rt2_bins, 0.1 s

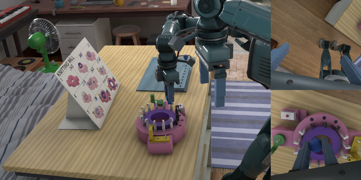R 417 -98 143, 0 -1 -100, -13 99 -1, 24. L 387 331 388, 0 0 -100, 0 -100 0, 110. Base. Camera 608 1077 800, -5 -89 -46, -99 11 -10

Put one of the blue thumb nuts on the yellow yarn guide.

0 134 146 129 128 128 148 212 128 128 128 128 128 128 0 128 128 128
